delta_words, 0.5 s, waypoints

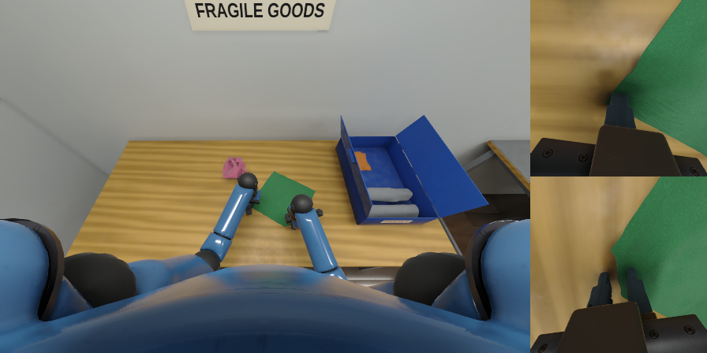R 130 810 249, 0 100 0, -22 0 98, 23. L -68 816 348, 0 100 0, 99 1 -17, 0. Base. Head 0 58. Camera 830, 0 85 53, 100 0 0

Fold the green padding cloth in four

R right 9 near 35 L left 1 down 2 near 1 tipaway 0 B500500500
